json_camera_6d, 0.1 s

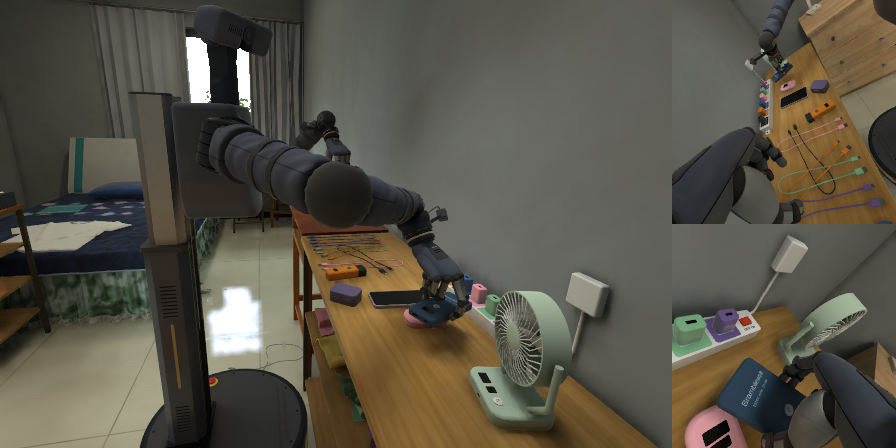R 224 173 715, -3 96 28, 57 24 -78, 62, tips 15 8 124, 24 85 125, 6 85 125, -10 43 56, -22 42 51. L -6 -183 1244, -3 96 28, -48 -26 84, 28, tips 15 -17 124, 15 -76 125, 7 -43 74, -10 -40 66, -21 -39 60. Base. Camera 442, 3 -96 -28
{"right": {"position": [0.224, 0.173, 0.715], "rotation": [0.820, -0.138, 0.556, 0.572, 0.242, -0.784], "gripper": 0.062, "thumb": [0.015, 0.008, 0.124], "index": [0.024, 0.085, 0.125], "middle": [0.006, 0.085, 0.125], "ring": [-0.010, 0.043, 0.056], "little": [-0.022, 0.042, 0.051]}, "left": {"position": [-0.006, -0.183, 1.244], "rotation": [-0.875, 0.111, -0.472, -0.484, -0.257, 0.836], "gripper": 0.028, "thumb": [0.015, -0.017, 0.124], "index": [0.015, -0.076, 0.125], "middle": [0.007, -0.043, 0.074], "ring": [-0.010, -0.040, 0.066], "little": [-0.021, -0.039, 0.060]}, "base": [0.000, 0.000, 0.000]}

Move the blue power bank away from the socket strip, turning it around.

{"right": {"position": [0.222, 0.160, 0.724], "rotation": [0.708, -0.177, 0.684, 0.706, 0.214, -0.675], "gripper": 0.047, "thumb": [0.017, 0.041, 0.119], "index": [0.023, 0.067, 0.123], "middle": [0.005, 0.068, 0.122], "ring": [-0.010, 0.044, 0.055], "little": [-0.022, 0.042, 0.051]}, "left": {"position": [-0.006, -0.183, 1.245], "rotation": [-0.875, 0.112, -0.472, -0.484, -0.257, 0.836], "gripper": 0.028, "thumb": [0.015, -0.017, 0.124], "index": [0.015, -0.076, 0.125], "middle": [0.007, -0.043, 0.074], "ring": [-0.010, -0.041, 0.066], "little": [-0.021, -0.039, 0.060]}, "base": [0.000, 0.000, 0.000]}
